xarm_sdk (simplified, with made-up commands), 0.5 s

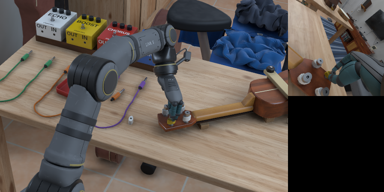R 485 5 75, 0 0 -100, -58 -81 0, 2, tips 13 28 104, 13 50 105, 5 37 60. Base. Camera -300 -484 878, 62 47 -63, 63 -77 5
arm.set_servo_cartesian([484.6, 4.8, 75.3, -179.9, 0.1, -35.4])
arm.set_gripper_position(26)
arm.move_thumb(13.1, 28.5, 103.6)
arm.move_index(13.1, 50.4, 105.0)
arm.move_middle(5.4, 36.7, 60.2)
base.move(0.0, 0.0, 0.0)

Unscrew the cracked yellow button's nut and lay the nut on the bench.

arm.set_servo_cartesian([485.1, 4.5, 76.1, -179.8, 0.2, 23.9])
arm.set_gripper_position(0)
arm.move_thumb(13.1, 36.6, 101.6)
arm.move_index(15.1, 40.5, 102.0)
arm.move_middle(5.5, 36.8, 55.1)
base.move(0.0, 0.1, 0.0)
